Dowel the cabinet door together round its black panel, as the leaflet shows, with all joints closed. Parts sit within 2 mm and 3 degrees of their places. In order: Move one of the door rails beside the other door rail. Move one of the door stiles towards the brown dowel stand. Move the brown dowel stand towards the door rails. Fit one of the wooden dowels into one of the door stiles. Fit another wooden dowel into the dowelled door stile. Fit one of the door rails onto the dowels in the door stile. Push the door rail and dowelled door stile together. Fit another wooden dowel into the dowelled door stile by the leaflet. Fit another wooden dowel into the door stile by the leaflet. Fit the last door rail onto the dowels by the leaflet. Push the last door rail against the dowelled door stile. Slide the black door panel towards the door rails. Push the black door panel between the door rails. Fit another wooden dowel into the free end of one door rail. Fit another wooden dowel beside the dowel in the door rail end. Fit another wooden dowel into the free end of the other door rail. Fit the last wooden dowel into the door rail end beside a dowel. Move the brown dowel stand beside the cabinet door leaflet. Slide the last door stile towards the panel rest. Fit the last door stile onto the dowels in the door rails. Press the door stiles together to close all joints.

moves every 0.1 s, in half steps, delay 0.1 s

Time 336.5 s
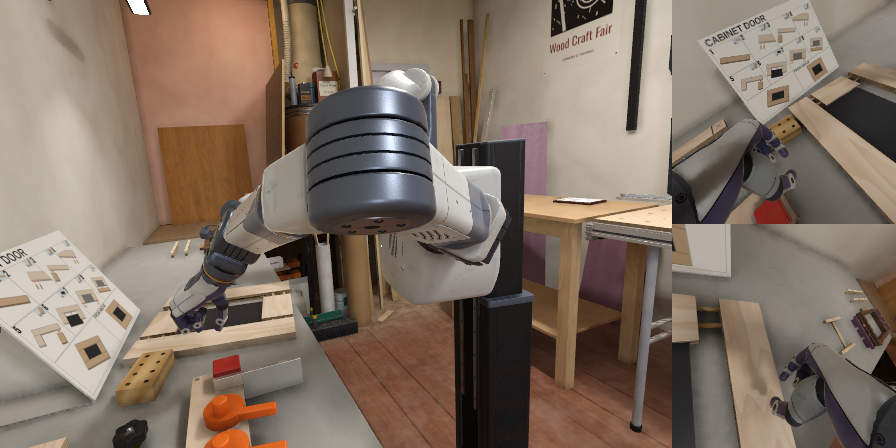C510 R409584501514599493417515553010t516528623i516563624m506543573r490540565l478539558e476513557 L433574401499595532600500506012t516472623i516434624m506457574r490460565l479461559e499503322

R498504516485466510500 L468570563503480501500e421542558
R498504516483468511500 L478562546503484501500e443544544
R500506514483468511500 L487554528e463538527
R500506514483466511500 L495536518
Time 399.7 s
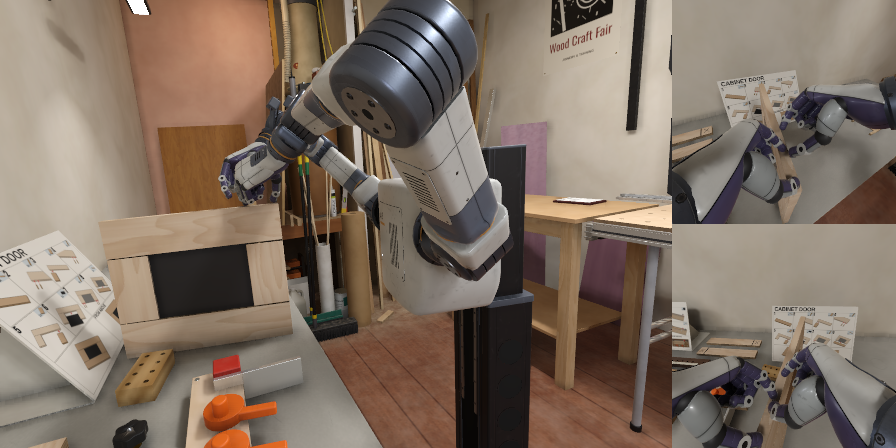C510 R449513434509579439401499484025t515519624i515575625m506544574r490540566l479539559e486488548 L457516432490579561599500517026t515481625i514423626m507457574r491460566l479461559e515482328

R500526493i500501500 L497518499
R496524498m500500501 L497526502i500501500
R494530499t498497501 L495534503t495502500i501500500
R493538497 L493542504t498496500i501505500
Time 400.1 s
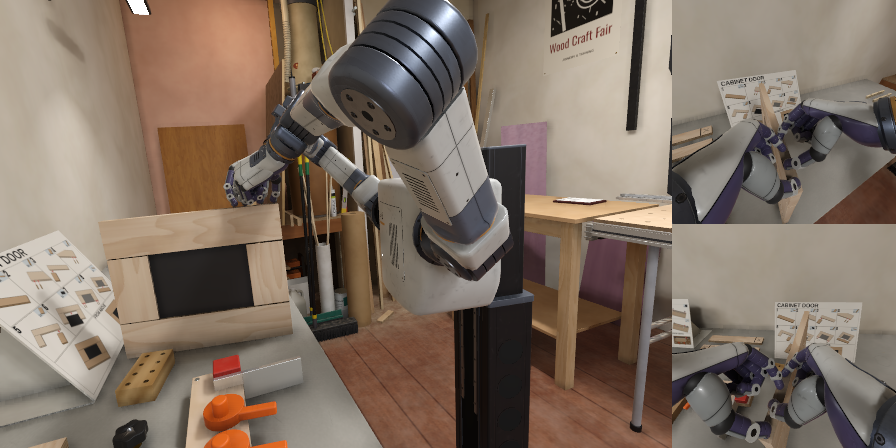C510 R450516433509578438401499484023t518521624i516574625m506543575r490540566l479539559e485489549 L457516432490578562599500517027t517481624i515423625m506457574r491460566l479461559e515482328

R491546494t495496501 L491550504t498491499i500509499m500500497r499500497l500500498
R490554492t494495501i498501501 L490558507t498486498i500515498
R487560492t492494501 L487562509t497486497i500516498m500500497r500500497l501500497
R487564492t491494501i497502501 L487566509t495490498i499513499m500500497r500500497
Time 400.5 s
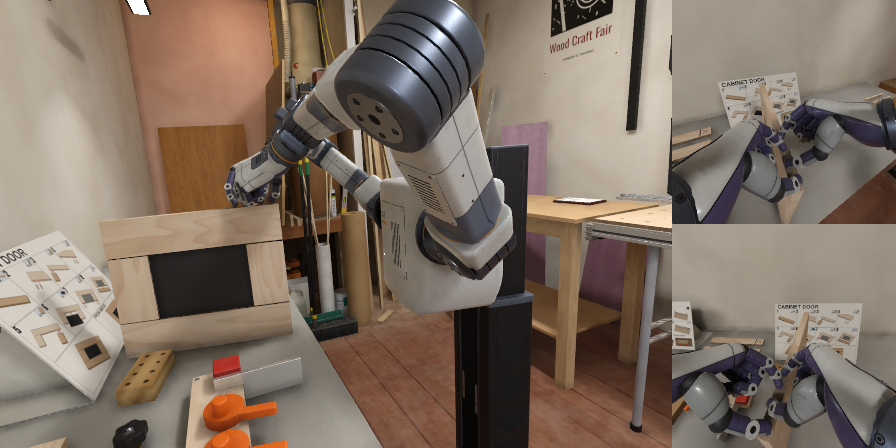C510 R450517433508577437401497483023t520520624i517573625m506543575r490540567l479539559e484490549 L457517431486577562598504517015t522472623i518427624m507457571r490460563l479461557e514483327

R487564492t490495501 Lt494497500i498508500m500500497l501499498
Rt488495501i496505501 L488560508t494500500i498504500m500500497r500500497l500500498
Rt487495500 Lt494502501i498503501m500500497l500500498
Rt486494500i496506500 Lt493504501i497502501m500499498r500499498l500499498
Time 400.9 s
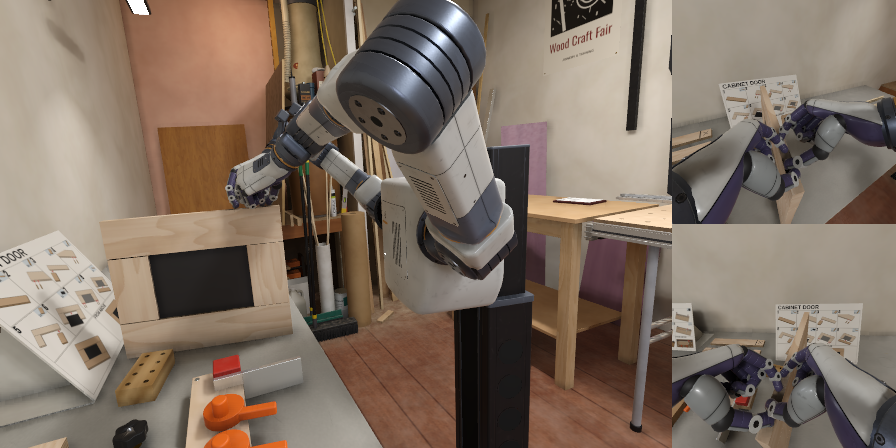C510 R450517433508577436401496483023t521520625i518573625m506543575r490540567l479539559e484491550 L457518432485577562598505518014t522472623i519428624m507457568r490460560l479461555e514484327

Rt485494499i495506500 Lt493505501i497500501m500499500r500499500l500499500
R488554489t483490499i494511500 L488552508t493506501m500500502r500499501l500500501
R490538492i494512500e497486485 L490536507i496499501m500500503r500500503l500500503
R491522494t482489499i493513500 L493520507m500500503r500500503
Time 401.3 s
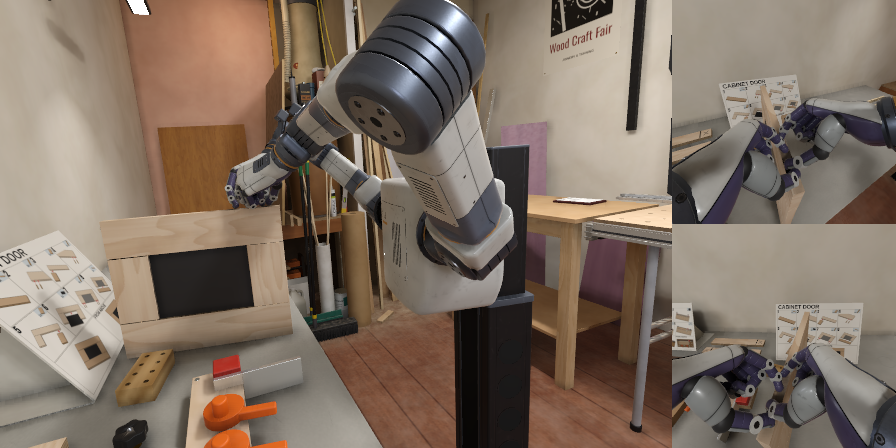C510 R450517433509577437401497483024t519519624i516573625m506543575r490540567l479539559e485490549 L457518432486577562598504517016t522473623i519428624m507456568r490459561l478460555e514483327

R495506496t482488499i493514500 L496508505i496498501m500500503r500500503l501500502
R488490503t483487499i494515501 L498504504t495507501l501501502e502492506
R467472515i496511500 L498504501m500500502e502492503
R447464519t490493498i501497500 L500506500r500501501
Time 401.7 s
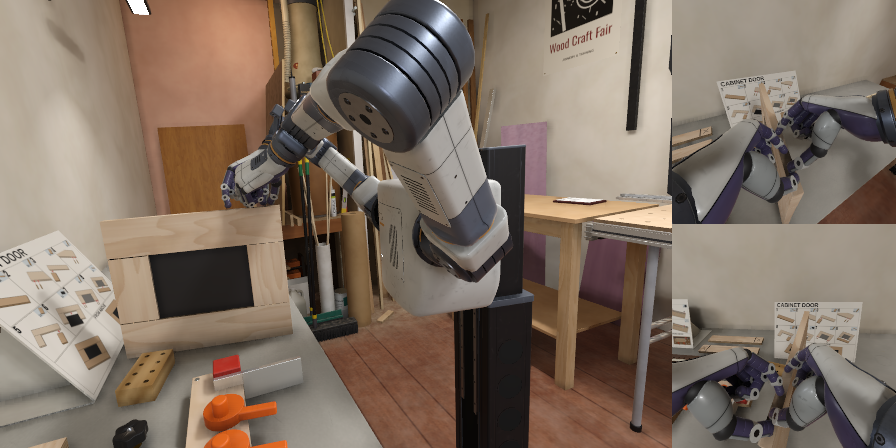C510 R448514434510579439401500484043t503508624i512588626m506543575r490540567l479539559e485489548 L457517432489579561599501517021t517478624i516428625m507456571r490459563l479461558e515482328

R436476505t506503501i503492500 Ll500500501
R431496491t513507501i503492500 Lm500500501r500500501
R431504484t513508501e475498474
R432504485e475498474
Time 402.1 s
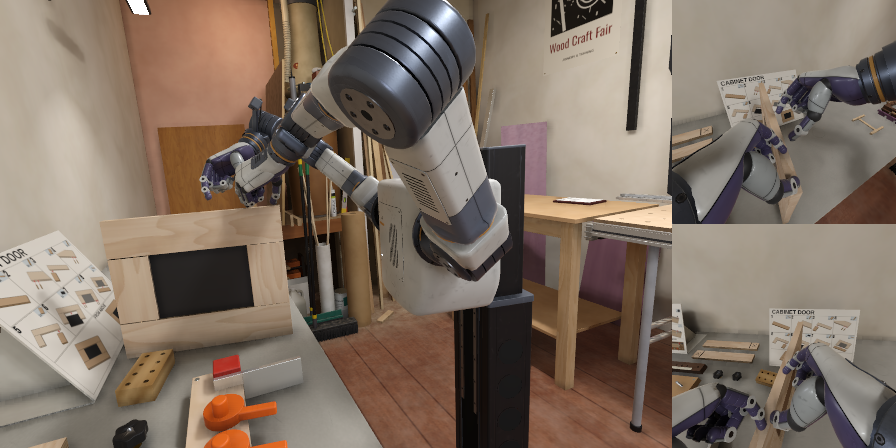C510 R434511434510579439401500483034t512512624i515580626m506543575r490540567l479539559e480489545 L457517432490579561599500517024t516480624i516427625m507456573r490460565l479461558e515482328

R435504486e474502472
R432504485e471504471
R431506484e472506469
R433506483e472506469
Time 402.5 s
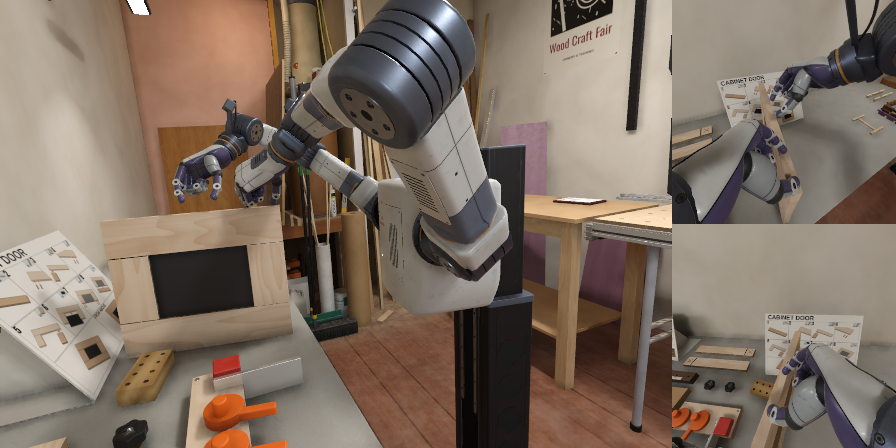C510 R421511431510579439401500483032t515515624i515579626m506543575r490540567l479539559e474490538 L457517432490579561599500517024t516481624i516427625m507456573r490459565l479461559e515482328

R434506484e470508467
R434506484e472508466
R434506484
R426506483
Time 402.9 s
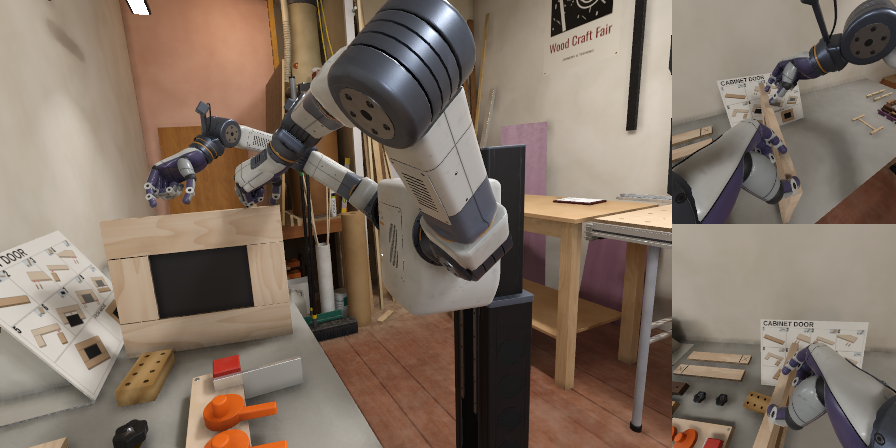C510 R407512427510579439401500483032t515515624i515579626m506543575r490540567l479539559e468492531 L457517432490579561599500517024t516480624i516427625m507456573r490459565l479461559e515482328

R408506478
R401510475t500502500i500496500e458520434
R419512480e469516444
R448514487t500503500
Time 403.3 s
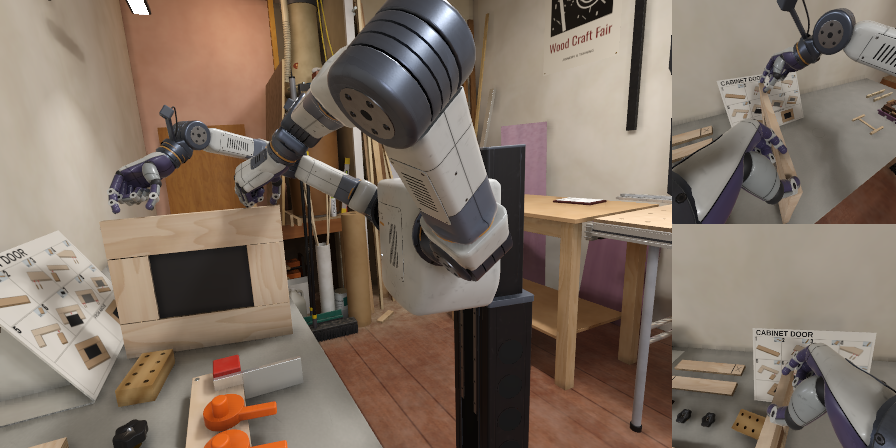C510 R388514423511579440401501483029t515516624i515576626m506543575r490540567l479539559e460496519 L457517432490579561599500517024t516481624i516428625m507456573r490459565l479461559e515482328

R475518495t500503500i500495499m500500499r500500499
R490520499t500501500i500499500 L498506501i499498500m500500501
Rt500501500 L498500501t499502500i499497500r500500501l500500501
R499508498i500502500 L486492497t499504500i499495500
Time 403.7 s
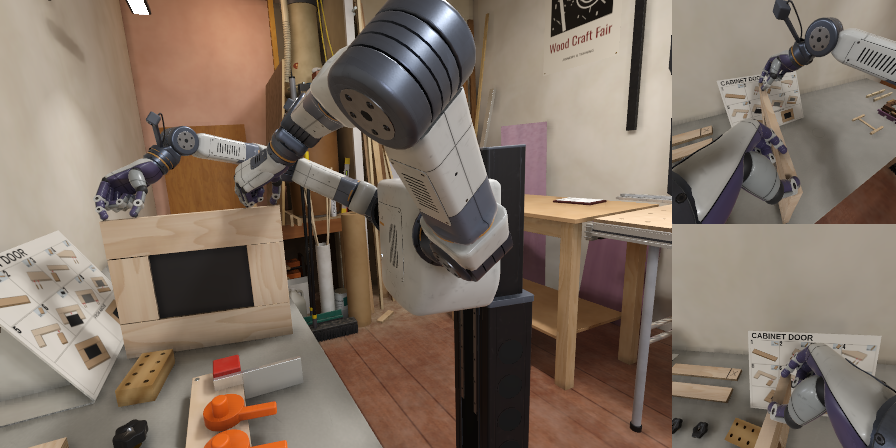C510 R386516423510579439401500484025t516518624i516574625m506543574r490540566l479539559e459498517 L457517432490579561599500517024t516481624i515427625m507456573r490459565l479461559e515482328

Ri499502500m500500501 L452482489i500495500m500500501
Ri499502500 L424480484t500503500
Ri499502500 L421488483e476510507
Rt498500500 L431494484t500501500
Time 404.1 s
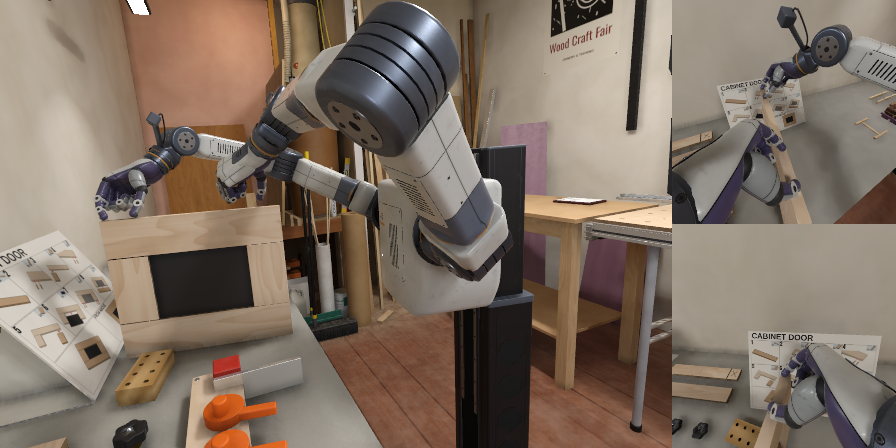C510 R386516422510579439401500484026t516518624i515574625m506543574r490540566l479539559e459498517 L444513429491579561599499516031t515485624i515422625m506456574r490459566l479461559e511484329

Ri499503500 L437496485
Rt498501500 L437498482
L436498483
Ri499502501 L438498484
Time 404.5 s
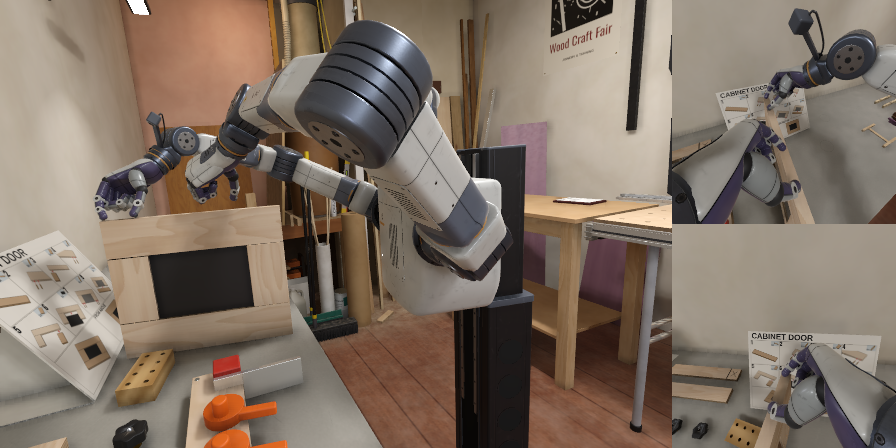C510 R386516422510579439401500484026t516518624i515575625m506543575r490540566l479539559e459498517 L431512426491579561599499516031t515485624i515422625m506456574r490459566l479461559e505487331

L439498485e479508512
Rt498501500 L438498484e477506513
L437498485e476508514
Rt498500500 L437498485
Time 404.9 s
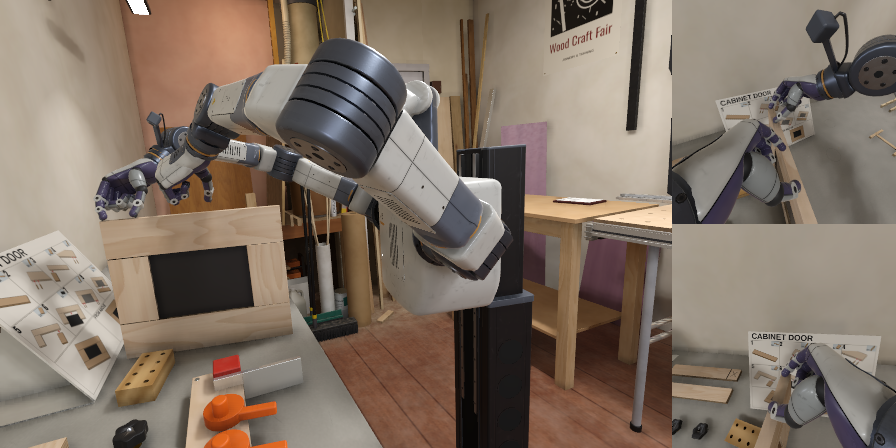C510 R386516422510579439401499484026t515519624i515575626m506543575r490540566l479539559e459497517 L421512423491579561599499516031t515485624i515422625m506456574r490459566l479461559e500489333

L437498485
L430496482
Ri500503500 L409498479
L400506483t500497500i500502500e451520542
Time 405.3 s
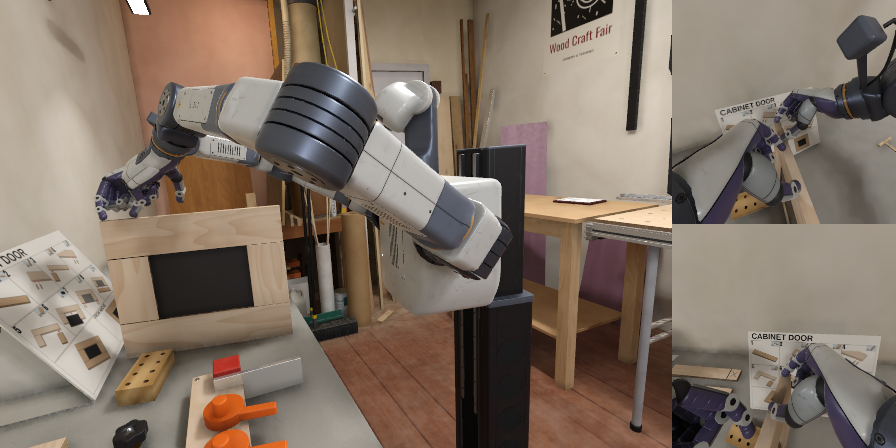C510 R386516422509579439401499484026t515519624i515575626m506543575r490540566l479539559e459498517 L406511420491579561599499516031t515485624i515422625m506456574r490459566l479461559e493493338

L418520500t501489499i501510499m500500498r500500499l500500499
L446530512t500497500i500503500m499500500r499500500l501500500
Ri499501500 L476530514t501488498i501512498m500500498r500500499l500500499
R499512498 L488526508t499503501i499497501m500500501r500500501l500500501
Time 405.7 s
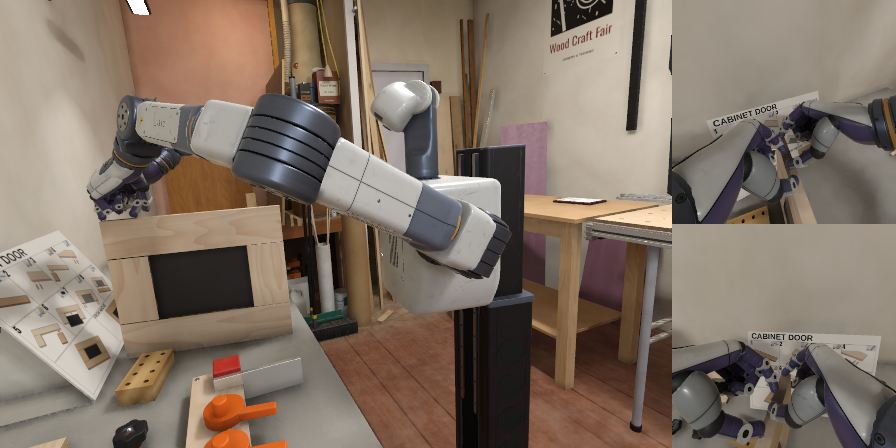C510 R386516423510579439401500484027t515518624i515576626m506543575r490540566l479539559e459497517 L394515421491579561599499516020t516478624i516429625m506456573r490459565l479461559e486496345

R498524497 L494526502
R493534497t497500500 L493528500
R491546497 L491538501t498506500i499493500
R487556495i499499499 L487546502
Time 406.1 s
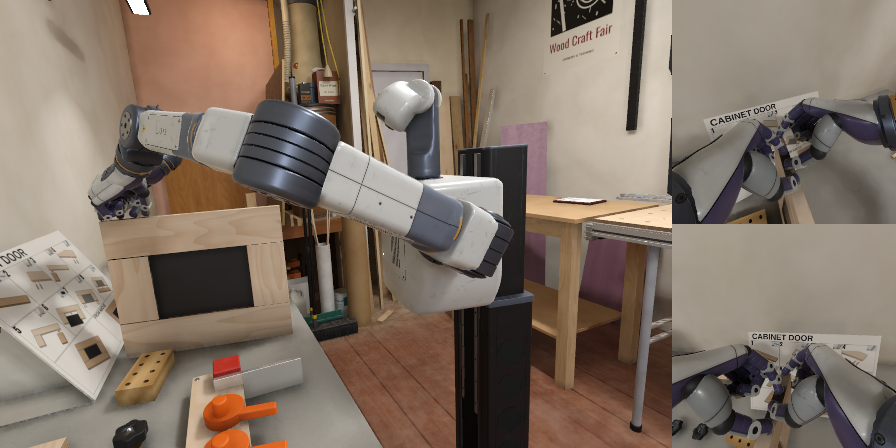C510 R386516423509578438401498484026t517519624i516578626m506543575r490540566l479539559e458499518 L394517421489578561599501516019t518477624i516429625m506456574r490459566l478461560e486498344

R484564494 L484554501t496508501i498493501
R483568492t497503500i499495499m500500499 L482556502t495509501i498492501
R482568491t496508499i499489499m500500497r500500498l500500498 Lt494510501i497492501
Rt496515497i500482497r500500497l501500497 L481556503t492511501i496491501
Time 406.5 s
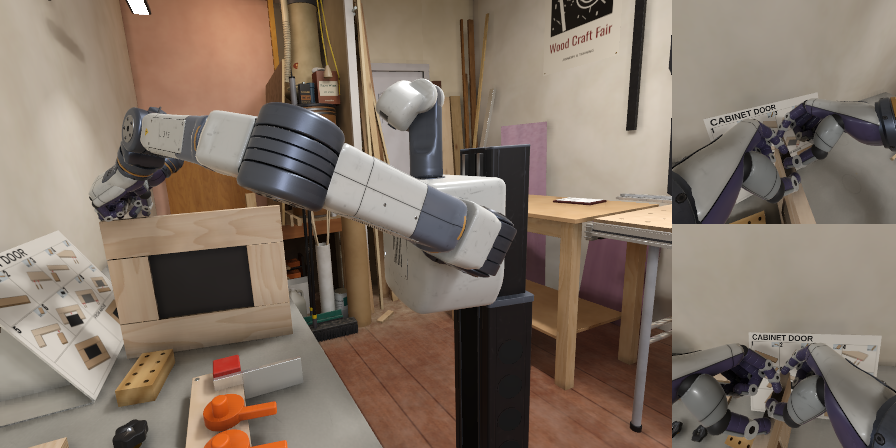C510 R386517423508577437401496483025t521520624i518578625m506543573r490540565l478539559e458500519 L394517421488577562599502516020t519477623i517428624m506456574r490459566l478461560e485499343

Rt496519496i500478496m500500497 Lt491512501i496491501
Rt495515497i499482497m500500497r500500497l501501498 Lt490512501i495490501
Rt494505499i498487498m500500497r500500497l500500498 Lt490513501i495489502
Rt494498501i497495500m500500497l500500498 Lt489513501i495488502
